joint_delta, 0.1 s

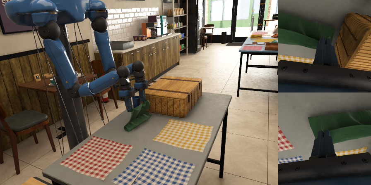R joints -24 7 108 -2 -111 24, 451 -58 926, 8 0 -100, 1 100 0, 2. L joints -18 6 109 -2 -110 17, 457 102 924, 8 0 -100, 0 100 0, 2. Torso joints 740. Base. Camera 1115 -1030 1451, -49 80 -34, 87 49 -7

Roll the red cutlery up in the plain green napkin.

R514530457510490490498 L511530457510490493502 B500500500
